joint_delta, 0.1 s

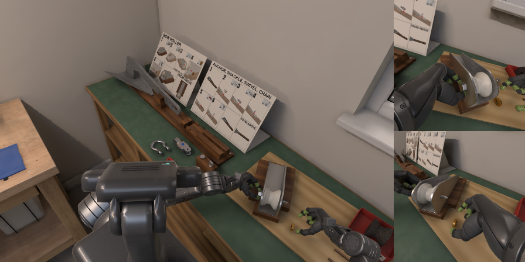R joints 48 39 -47 87 86 -56 14, 526 -112 73, -25 56 -79, 91 41 0, 32, tips 15 15 124, 15 79 125, 6 44 74, -10 41 66, -22 39 59. L joints 21 23 -31 117 12 -63 85, 507 63 85, 31 -69 -65, -91 -42 1, 8, tips 16 -31 124, 18 -64 126, 7 -45 63, -10 -43 56, -22 -42 51. Torso joints 296. Base. Camera -58 -176 941, 51 52 -69, 72 -69 1

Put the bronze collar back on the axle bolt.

R487495495501482519512497t500504500i500497500m500500500r500500500l500500499 L502499498498504505498492t503471488i502529488m500500500r500500500l500500500 B500500500
